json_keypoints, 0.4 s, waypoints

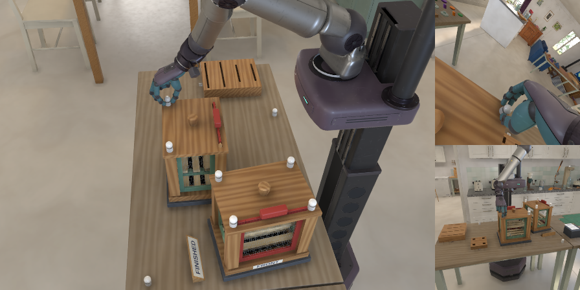R 535 -147 1087, 3 -1 -100, 100 0 3, 19, tips 14 30 123, 26 59 124, 5 69 125, -10 42 58, -21 41 53. Base. Camera 478 872 1915, -7 -69 -72, -99 11 0
{"arm": {"points": [532.1, -146.3, 1207.3, 515.6, -147.4, 1086.9, 554.7, -147.4, 1087.9], "thumb": [14.3, 29.6, 123.0], "index": [25.6, 58.7, 123.7], "middle": [4.7, 68.8, 125.1], "ring": [-10.1, 42.2, 58.0], "little": [-21.5, 40.9, 52.8]}, "base": [0.0, 0.0, 0.000]}

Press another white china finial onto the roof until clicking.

{"arm": {"points": [532.1, -147.4, 1215.5, 513.5, -148.4, 1095.0, 556.6, -148.4, 1096.1], "thumb": [14.9, 27.3, 123.5], "index": [24.2, 66.0, 125.3], "middle": [5.7, 65.8, 125.1], "ring": [-10.0, 41.5, 63.5], "little": [-20.5, 38.2, 58.0]}, "base": [-0.5, -0.2, 0.000]}
